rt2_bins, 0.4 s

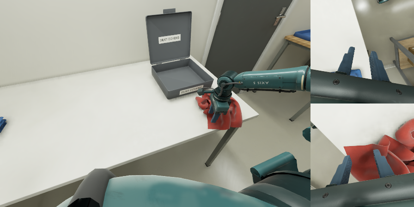R 407 -434 851, -1 -1 -100, 91 -41 -1, 46. L 343 273 1150, -1 0 -100, -87 50 1, 32. Base. Head -20 46. Camera 105 -28 1372, 66 -24 -72, -34 -94 0

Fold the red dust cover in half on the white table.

0 128 129 109 128 128 117 148 128 128 128 128 128 128 181 128 128 128 128 128
